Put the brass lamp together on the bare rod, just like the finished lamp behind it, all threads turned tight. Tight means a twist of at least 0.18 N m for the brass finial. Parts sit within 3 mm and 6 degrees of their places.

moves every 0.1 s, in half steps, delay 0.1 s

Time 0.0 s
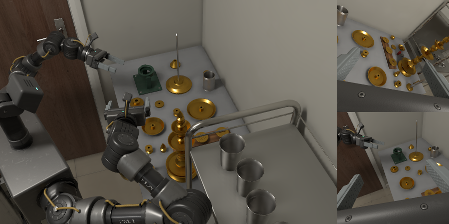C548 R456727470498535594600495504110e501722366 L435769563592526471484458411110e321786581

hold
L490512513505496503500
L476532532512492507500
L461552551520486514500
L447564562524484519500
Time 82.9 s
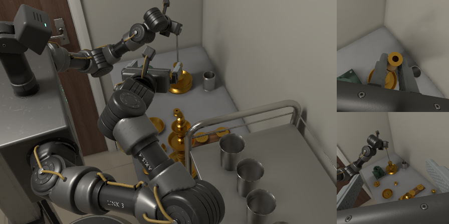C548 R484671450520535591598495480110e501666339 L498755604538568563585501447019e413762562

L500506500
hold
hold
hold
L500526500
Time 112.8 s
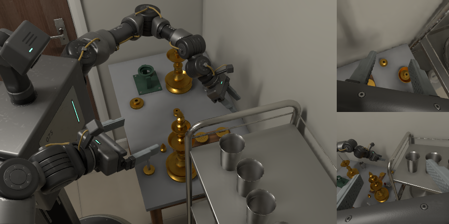C548 R475671390569535564569495428110e426666288 L553776503568570479471500404057e469720569

L527616493499482497500
L526616495500482496500
L523616497500482496500
L522616499499482495500
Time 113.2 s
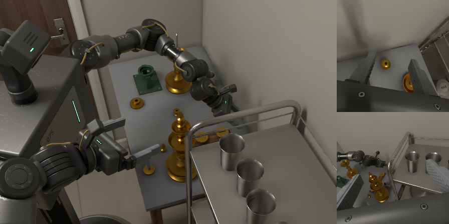C548 R475671390569535564569495428110e426666288 L559799501571569487482500402057e472734561

L518610501499484495500
L513600501500488496500
L507580500
L504560498
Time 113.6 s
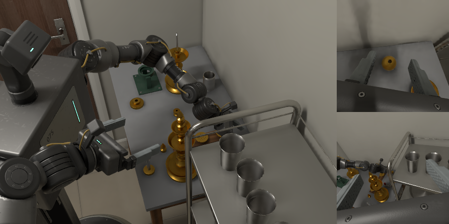C548 R475671390569535564569495428110e426666288 L562821502573568493491500400057e472746554

L503534499
hold
L501502503500498500500
hold
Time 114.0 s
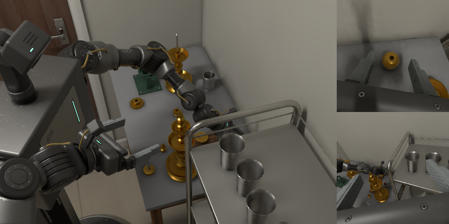C548 R475671390569535564569495428110e426666288 L562824502574567494491500400057e472749552

hold
L508516498
L515532498
L518540497
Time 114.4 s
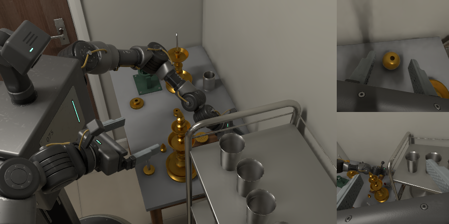C548 R475671390569535564569495428110e426666288 L564827501574567494491500400057e473751549

L517536499
L514530499
L510522499
L504512500
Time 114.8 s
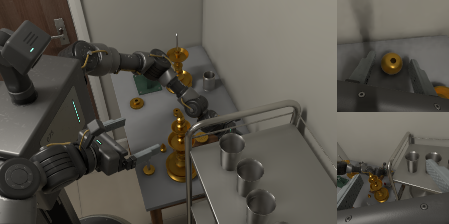C548 R475671390569535564569495428110e426666288 L567833501574567494491500400057e474754544

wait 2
L500500500500500500460
L500500500500500500460
L500500500500500500460
L500498500500500500460
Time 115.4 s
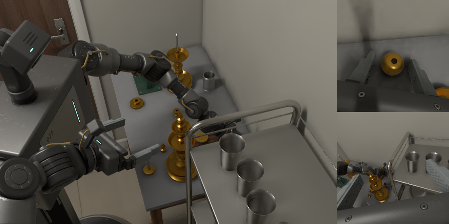C548 R475671390569535564569495428110e426666288 L567834501574567494492500400046e474754544

L500498500500500500461
hold
hold
hold
L498472499
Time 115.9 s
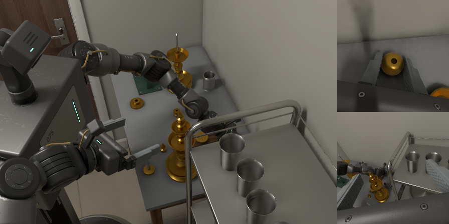C548 R475671390569535564569495428110e426666288 L567834501573568494492500400036e474754544

L495444504e502466532
L491418520
L480408537500498500500
L471406553
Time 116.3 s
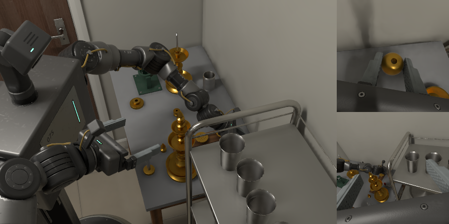C548 R475671390569535564569495428110e426666288 L564818506573568494492500400036e473746553

L462410564498496499500
L457418572500496500500
L455422576500494500500
L454424577500494500500
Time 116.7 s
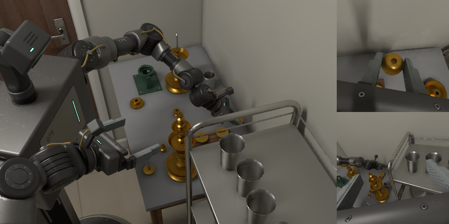C548 R475671390569535564569495428110e426666288 L556802520574567497496500400036e466732567

L452424576500492500500
L452424576500490500500
L451424575500490500500
L451424575500488500500
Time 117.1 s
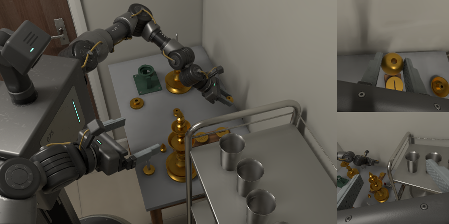C548 R475671390569535564569495428110e426666288 L548789533574567501501500400036e456716577

L449422574500486500500
L447422573500486500500
L447422573500486500500
L447422573500484500500
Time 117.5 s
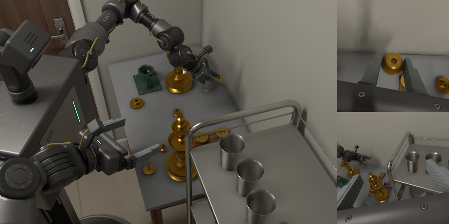C548 R475671390569535564569495428110e426666288 L537772550573568508512499401036e444699583

L446422572500484500500
L445426574501484498500
L445428574501484498500e426422500
L444430576500482500500e426430496
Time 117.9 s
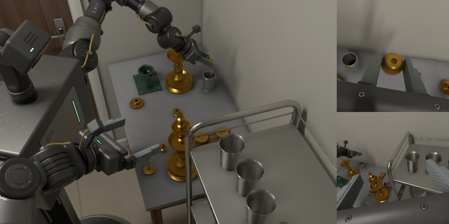C548 R475671390569535564569495428110e426666288 L527759563573567516521500402036e430682585

L441432577500482500500
L439438580500482500500
L437444583500480500500
L435454587500480500500
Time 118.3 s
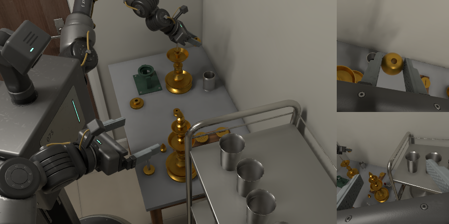C548 R475671390569535564569495428110e426666288 L514746581569567526535499406036e415669582

L431468589502480501500
L433488590502482501500
L437508586500482500500
L452526569500486500500
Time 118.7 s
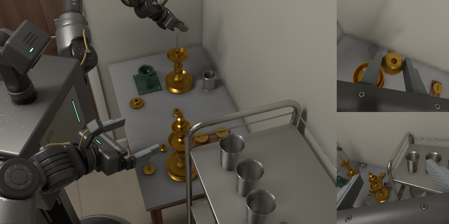C548 R475671390569535564569495428110e426666288 L501745599566567534547499412036e403663579

L465536547500492500500
L483538525500496500500
L492534509
L498520499
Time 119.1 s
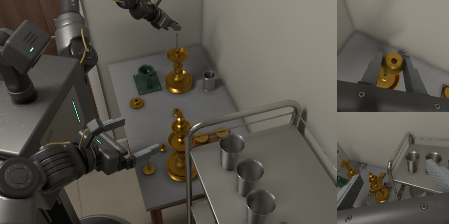C548 R475671390569535564569495428110e426666288 L498752604564568536549499413036e402666580

hold
hold
hold
L500498500
hold
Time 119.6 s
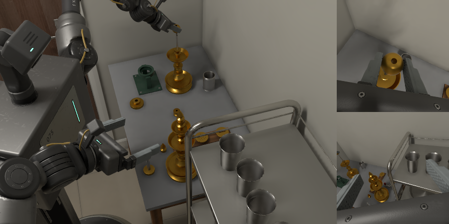C548 R475671390569535564569495428110e426666288 L498752603564568536549499413036e402667581

L502500501
L502502501
L500504500
L500506500
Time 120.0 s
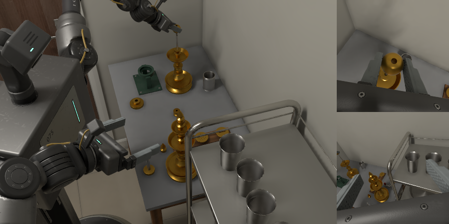C548 R475671390569535564569495428110e426666288 L498753604564568536549499413036e403667581

L500506500
L498508499
L499508497
L499508497
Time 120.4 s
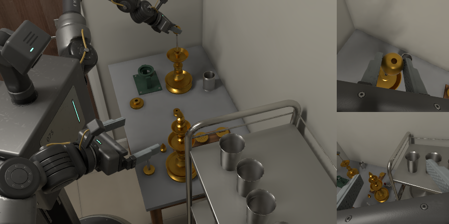C548 R475671390569535564569495428110e426666288 L498755604564568536549500413036e403668581

L500508500
L500506500
hold
hold
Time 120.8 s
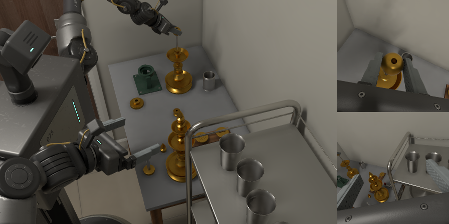C548 R475671390569535564569495428110e426666288 L499756604564568536549499413036e404669582

hold
L498520499
L498544499
L500564500e517540515
L500568500
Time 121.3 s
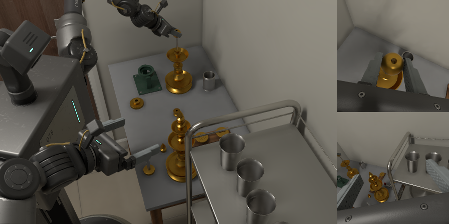C548 R475671390569535564569495428110e426666288 L498762604564568536549500413036e406674583

L500564500
L498550499
L498538499
L498528499502500501521
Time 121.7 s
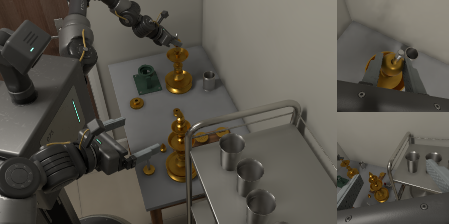C548 R475671390569535564569495428110e426666288 L499774604565568536549499413034e411680585

L498516499
L498506499
hold
hold
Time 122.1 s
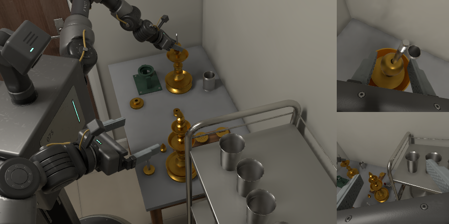C548 R475671390569535564569495428110e426666288 L498777604564567536549500413055e412681586

hold
L480478483
L462458466498502499500
L466456440498508499500
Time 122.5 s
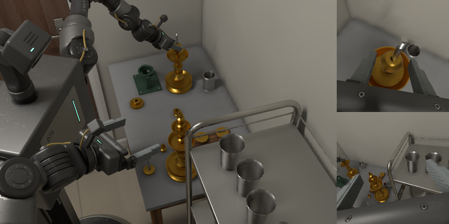C548 R475671391569535564569495428110e426666288 L494772600565568535548500412055e408677585

L488472418500516500500e469486493
L517494401500524500500e499510502
L540514393500528500479
L553528390500530500500
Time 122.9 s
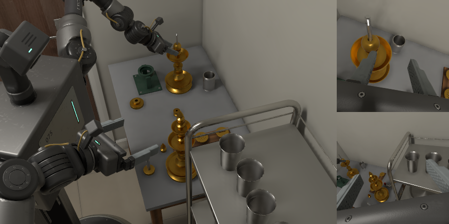C548 R475671390569535564569495428110e426666288 L497771580570567525534500406055e407678584

L557534392500532500500
L558536395499532502500
L557536396499530502500
L556540398500530500500
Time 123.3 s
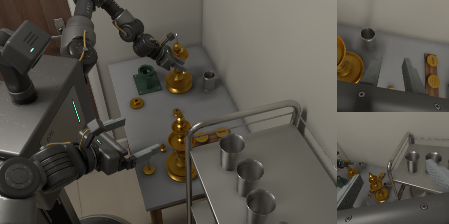C548 R475671390569535564569495428110e426666288 L507778561572568511515500401034e420687587

L556544401500530500500
L559548405500530500500
L559550405499528502500
L556552405499528502500
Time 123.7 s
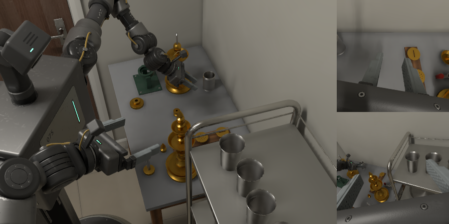C548 R475671390569535564569495428110e426666288 L518787542573568496495500400034e436699585

L556554405500530500500
L553554406500530500500
L550554404500530500500
L548554403499532502500
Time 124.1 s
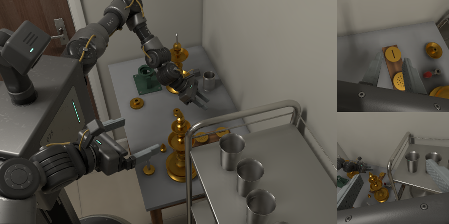C548 R475671390569535564569495428110e426666288 L530800520570569480472500404034e453711580

L546552402499532502500e579550454
L545552401500532500500e576548450
L544552398500532500500
L538556400502532501500
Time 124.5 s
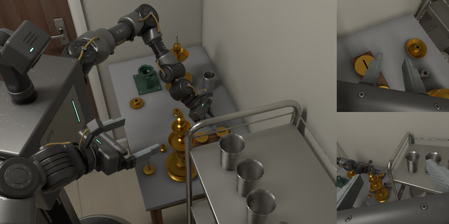C548 R475671390569535564569495428110e426666288 L538809502564569466454500411034e467722570

L537556401502532501500
L533558413500528500500
L527556427500522500500
L515550451500516500500
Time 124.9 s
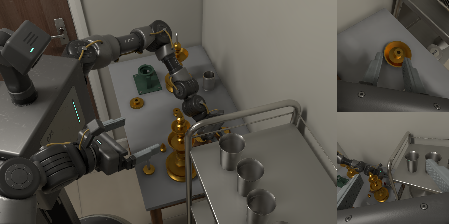C548 R475671390569535564569495428110e426666288 L544821484556569455437500422034e478732557

L508542470500510500500
L504526489
hold
hold
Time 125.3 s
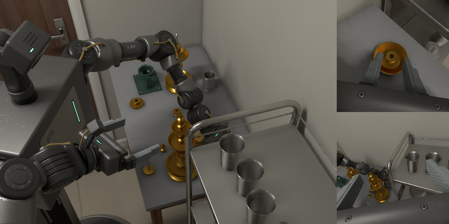C548 R475671390569535564569495428110e426666288 L546827480554569452434500425034e481736552

hold
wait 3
L502500501
hold
hold
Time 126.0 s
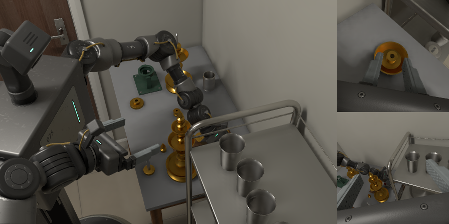C548 R475671390569535564569495428110e426666288 L546826480554569452434500425034e481736552

hold
L506512494
L513522487
L516528484
L515524486
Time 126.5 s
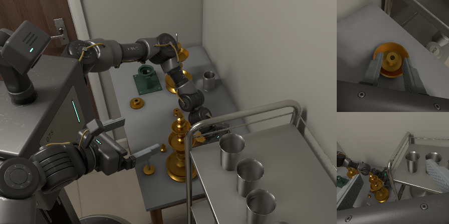C548 R475671390569535564569495428110e426666288 L548831478554569452434500425034e482739549

L513520489
L510516492
hold
hold
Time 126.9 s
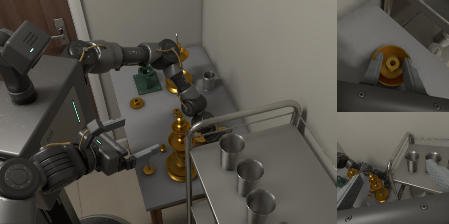C548 R475671390569535564569495428110e426666288 L550833477554569452434500425034e483741546

L500500500
L500500500500500500466
hold
hold
hold
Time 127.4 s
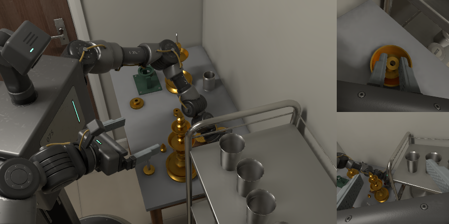C548 R475671390569535564569495428110e426666288 L550833477554569452434500425021e483741546

hold
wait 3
L499472502
L498442508500498500500
L492414525500494500500
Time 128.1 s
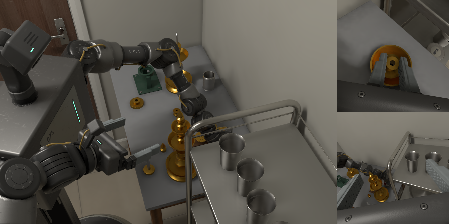C548 R475671390569535564569495428110e426666288 L550828477554569453435500424021e483738548

L483406548500490500500e477432563
L477408570500486500500
L472416583500484500500
L469422588500482500500
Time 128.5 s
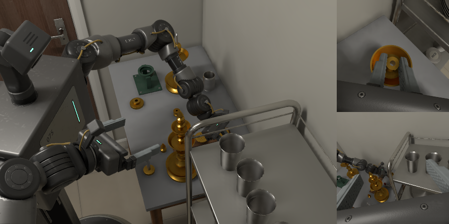C548 R475671390569535564569495428110e426666288 L546811490558570458441500419021e476725562

L469424591500480500500
L467426592500480500500
L468426590498480499500
L465426591500480500500
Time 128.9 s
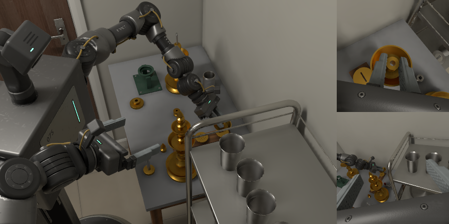C548 R475671390569535564569495428110e426666288 L540796508564569466453500412021e462714575

L463424590500480500500
L462424587500480500500
L462424584500480500500
L460422583500478500500
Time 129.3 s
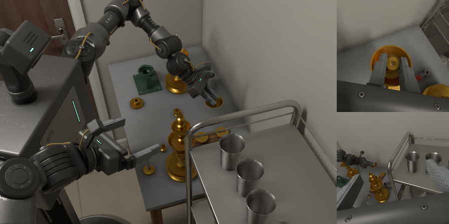C548 R475671390569535564569495428110e426666288 L532781526568569475466500406021e445703583

L458420582500478500500
L456420583500478500500
L456420583500480500500e402470512
L455424585500478500500e404470506
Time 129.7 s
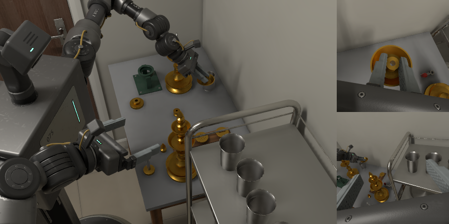C548 R475671390569535564569495428110e426666288 L524765543570570486480500402021e426694587

L454428586500478500500e414472500
L453434591500476500500e414470496
L454436594500474500500e414474493
L453448603500474500500
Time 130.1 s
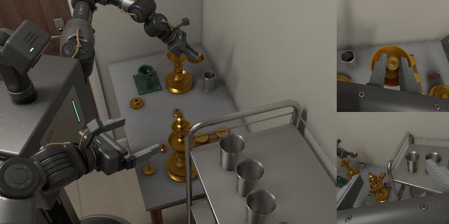C548 R475671390569535564569495428110e426666288 L515752561572570497497499400021e409689587

L453456607501472498500
L453470611501472498500
L454480612500472500500
L455492615500472500500
